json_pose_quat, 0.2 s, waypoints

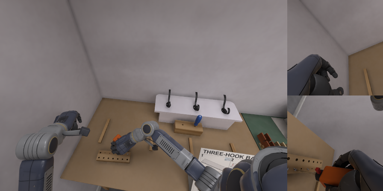R 413 57 1029, 51 39 -76, -64 77 -4, 36, tips 16 20 124, 22 71 125, 4 71 125, -13 69 122, -27 67 109. L 460 213 1216, 26 0 -97, -97 -1 -26, 13, tips 15 -27 124, 15 -67 126, 6 -43 74, -10 -41 66, -22 -39 60. Base. Camera 112 -16 1708, 69 -14 -71, -20 -98 0
{"right": {"position": [0.413, 0.057, 1.029], "rotation": [0.329, -0.326, 0.881, 0.100], "gripper": 0.036, "thumb": [0.016, 0.020, 0.124], "index": [0.022, 0.071, 0.125], "middle": [0.004, 0.071, 0.125], "ring": [-0.013, 0.069, 0.122], "little": [-0.027, 0.067, 0.109]}, "left": {"position": [0.460, 0.213, 1.216], "rotation": [0.092, -0.703, 0.699, -0.094], "gripper": 0.013, "thumb": [0.015, -0.027, 0.124], "index": [0.015, -0.067, 0.126], "middle": [0.006, -0.043, 0.074], "ring": [-0.010, -0.041, 0.066], "little": [-0.022, -0.039, 0.060]}, "base": [0.000, 0.000, 0.000]}

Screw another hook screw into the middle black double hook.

{"right": {"position": [0.411, 0.057, 1.027], "rotation": [0.325, -0.326, 0.882, 0.101], "gripper": 0.021, "thumb": [0.020, 0.059, 0.110], "index": [0.020, 0.050, 0.119], "middle": [0.005, 0.061, 0.122], "ring": [-0.012, 0.064, 0.120]}, "left": {"gripper": 0.014, "thumb": [0.015, -0.026, 0.124], "index": [0.015, -0.066, 0.125], "middle": [0.006, -0.044, 0.074], "little": [-0.021, -0.039, 0.060]}}
